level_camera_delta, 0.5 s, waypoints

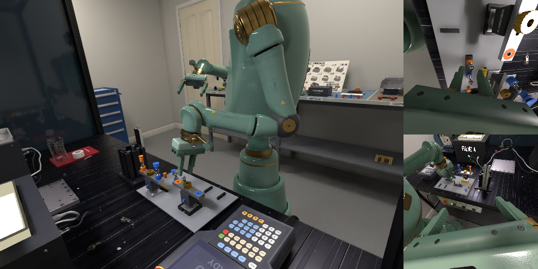R -71 154 1083, -33 53 -78, -94 -13 32, 110. L -90 370 677, -24 97 -2, -81 -21 -54, 30. Base. Camera 450, -3 33 94, 100 8 0

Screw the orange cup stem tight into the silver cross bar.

R500500499 L495495497509443481500 B500500500
